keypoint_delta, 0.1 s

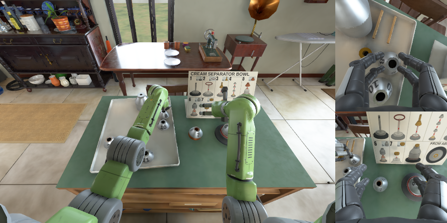R 229 482 484, -3 71 71, 100 0 4, 110, tips 19 -63 147, 18 63 147, -18 63 147, -18 -63 146. L -39 622 634, 2 86 51, 92 -21 32, 30, tips 18 23 146, 18 -23 147, -18 -22 146, -18 23 147. Base. Camera 693, 0 72 70, 100 0 0

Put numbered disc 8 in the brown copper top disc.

R450510501494499500503500501i500500500m500499500r500500500 L499504501503499503495501500i500500500m500500500r500501500 B500500500
